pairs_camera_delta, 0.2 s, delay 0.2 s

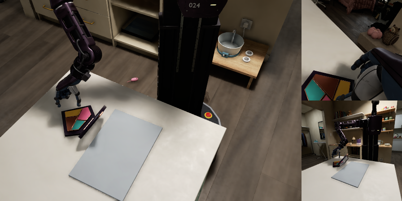R -293 13 1004, 2 88 48, -100 4 -3, 38, tips 12 5 105, 12 74 105, 5 37 61, -8 34 52, -18 33 47. Base. Camera 855, 0 -64 -77

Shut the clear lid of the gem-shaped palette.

position x=+2 y=-1 z=-5 rotation rx=+0.9 ry=-1.9 rz=-1.7 grip=-8 thumb thumb_x=+0 thumb_y=+10 thumb_z=+0 index index_x=+0 index_y=-11 index_z=+0 middle middle_x=+0 middle_y=+0 middle_z=+2 ring ring_x=+0 ring_y=+0 ring_z=+3 little little_x=+1 little_y=-1 little_z=+3 | base forward=+0 left=+0 turn_left=+0.0
